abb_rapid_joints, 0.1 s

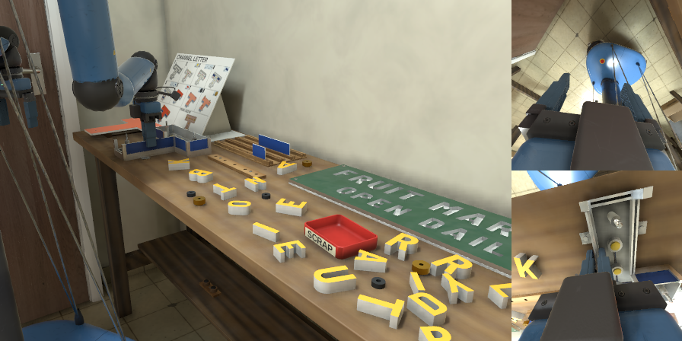R joints -21 -1 102 0 -101 -129, 404 -90 37, 0 0 -100, 50 87 0, 9. L joints 6 -33 139 0 -106 0, 229 231 106, 0 0 -100, 10 -100 0, 94. Torso joints 743. Base. Camera -595 -892 360, 86 40 -32, 41 -91 -1
T_ROB_R: MoveAbsJ [-21.3,-1.2,101.9,0.0,-100.8,-129.0], vmax, fine, tool0;
T_ROB_R: g_MoveTo 9.2;
T_ROB_L: MoveAbsJ [5.7,-32.7,138.9,-0.1,-106.4,-0.2], vmax, fine, tool0;
T_ROB_L: g_MoveTo 94.0;
Set_torso [742.7];
Set_base [0.0,0.0,0.0];

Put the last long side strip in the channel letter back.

T_ROB_R: MoveAbsJ [-21.2,-1.1,103.8,0.0,-102.9,-129.1], vmax, fine, tool0;
T_ROB_R: g_MoveTo 9.6;
Set_base [-0.1,-0.1,0.0];
